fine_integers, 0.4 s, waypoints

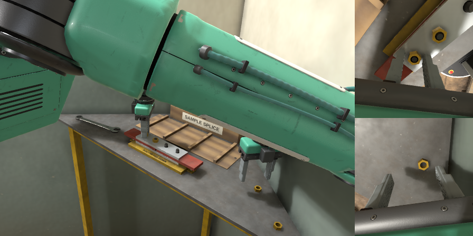R 569 -324 907, 0 0 -100, 77 -64 0, 68. L 523 79 912, 0 0 -100, -84 -55 0, 29. Base. Camera -83 -532 1403, 71 55 -45, 63 -78 4
56862,-32367,90661,-28437,-13265,50,6834,52329,7882,91243,27640,-14899,-35,2936,0,0,0

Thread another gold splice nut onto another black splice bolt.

56858,-32398,90649,-28435,-13264,50,6834,52263,7863,91212,31420,-582,-43,2936,4,-13,0
